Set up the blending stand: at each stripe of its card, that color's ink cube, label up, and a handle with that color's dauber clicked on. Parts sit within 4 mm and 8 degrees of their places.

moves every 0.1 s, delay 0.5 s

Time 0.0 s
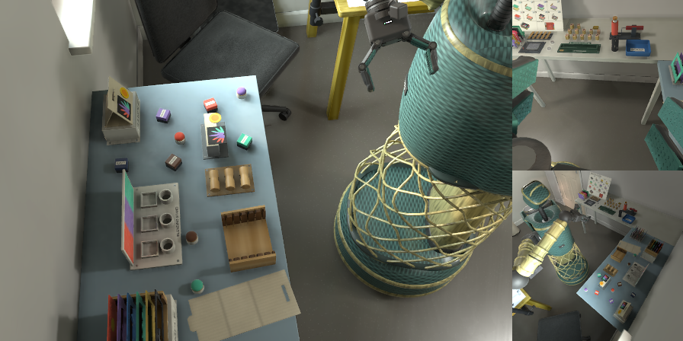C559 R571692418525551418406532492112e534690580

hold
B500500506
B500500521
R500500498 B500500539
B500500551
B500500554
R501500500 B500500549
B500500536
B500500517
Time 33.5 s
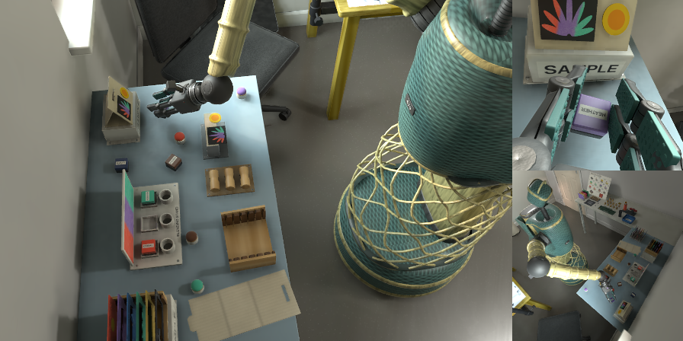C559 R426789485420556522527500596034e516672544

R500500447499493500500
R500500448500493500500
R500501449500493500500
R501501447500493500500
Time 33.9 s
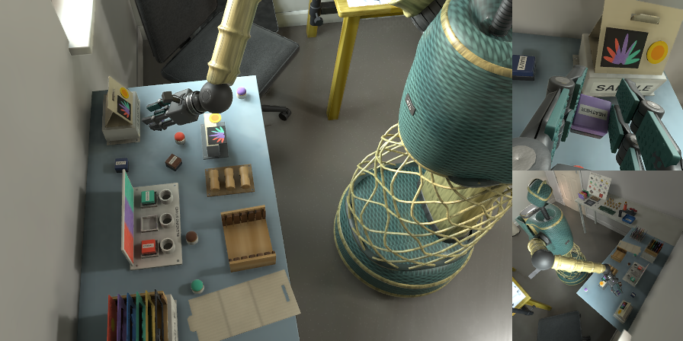C559 R425782463418556515517499599034e516669529

R501502448500493500500e499510467
R500503448499493500500e499511467
R500505449499493500500
R500507450500494501500
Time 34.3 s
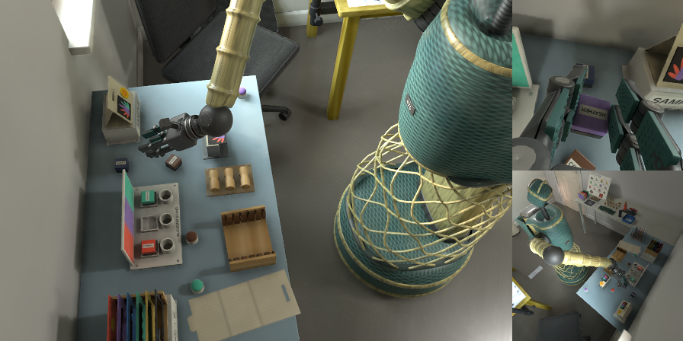C559 R425783442417556507509500600034e515672518

R500511454500494501500
R500514461500495500500
R500514476499496500500
R500512489
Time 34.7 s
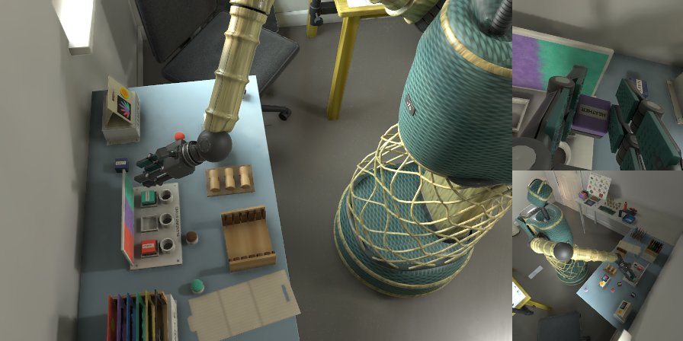C559 R425784419417556499499500600034e514676504

hold
R500502500
hold
hold
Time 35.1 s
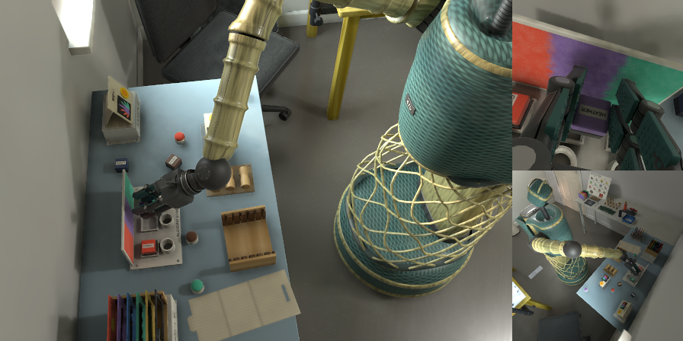C559 R424789397418556492490499599034e512686490

R500499500
hold
hold
R500499500
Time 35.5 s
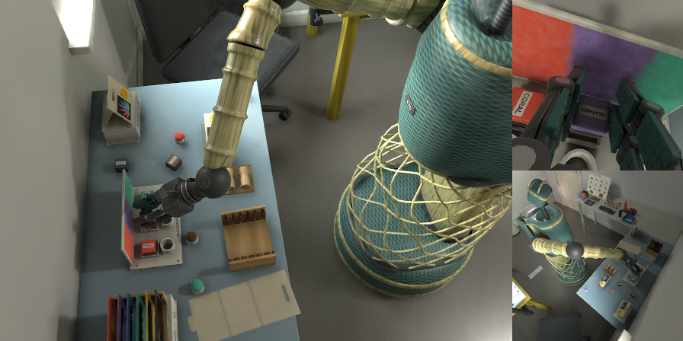C559 R424792396418556490488500599034e512688489

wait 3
R500503500
R501508500
R501510500
R500509500500500501500
R500508500
R501508500
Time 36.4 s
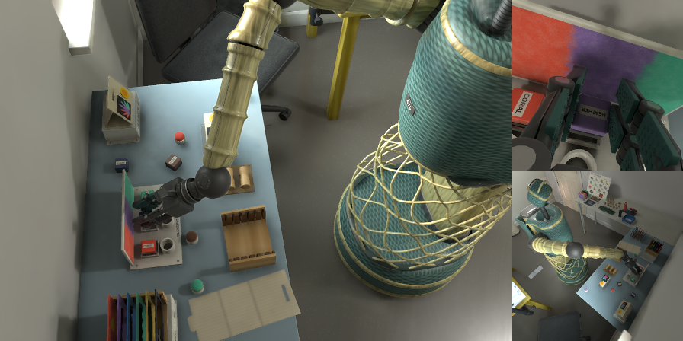C559 R424792396418556490488500599034e511688489

R500505501
hold
R500500500
hold
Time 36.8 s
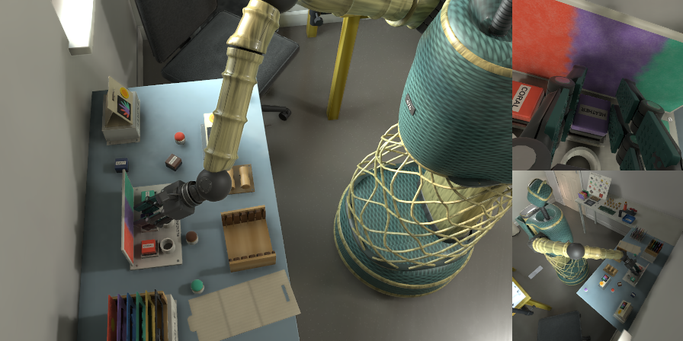C559 R424796396417555490488500599034e511691488

hold
hold
R500500500500500500511
hold
hold
